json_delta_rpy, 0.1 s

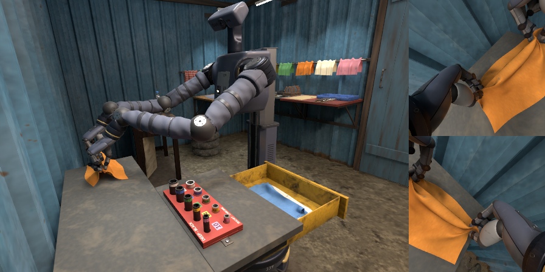R 736 -104 860, 2 0 -100, 95 31 2, 0, tips 16 29 123, 24 44 123, 5 42 123, -10 42 56, -22 41 51. L 697 80 859, 1 0 -100, -100 5 -1, 0, tips 17 -40 123, 24 -54 125, 6 -54 124, -10 -43 56, -22 -42 51. Base. Camera 600 961 1207, -34 -89 -29, -93 37 -5

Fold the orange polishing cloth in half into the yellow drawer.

{"right": {"position": {"x": -0.4, "y": -0.2, "z": 7.5}}, "left": {"position": {"x": -0.5, "y": -0.3, "z": 7.2}}}
